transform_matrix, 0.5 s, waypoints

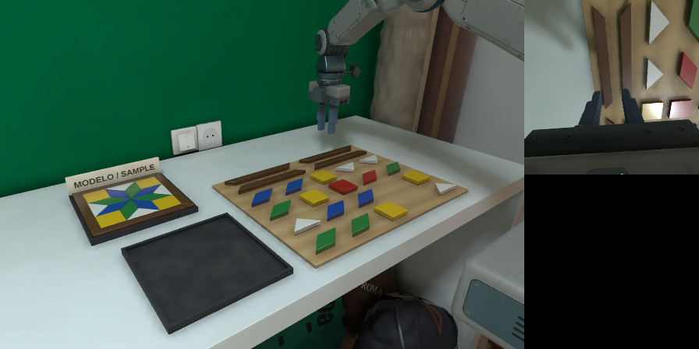R 720 -91 106, -1 0 -100, -100 -1 1, 29. Base. Camera 14 617 418, 75 -52 -42, -57 -82 0
matrix: 0.014 -1.000 -0.009 0.720 -1.000 -0.013 -0.004 -0.091 0.004 0.009 -1.000 0.106; gripper: 0.029
base: 0.000 0.000 0.000

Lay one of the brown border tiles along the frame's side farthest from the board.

matrix: 0.016 -1.000 -0.002 0.737 -1.000 -0.016 -0.003 -0.092 0.003 0.002 -1.000 0.099
